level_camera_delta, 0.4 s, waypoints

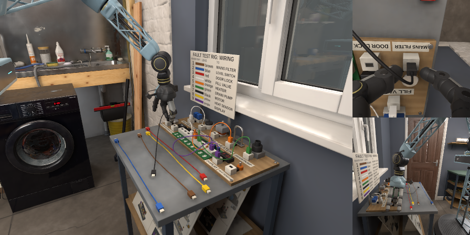R -46 387 1017, 8 99 11, -47 -6 88, 27, tips 0 -26 176, 30 116 164, 0 24 178, -30 114 165. Base. Camera 447, -1 36 93, 100 2 0

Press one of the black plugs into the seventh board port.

R496498499485461507500t500500500i500510492m500500500r500510492 B500500501
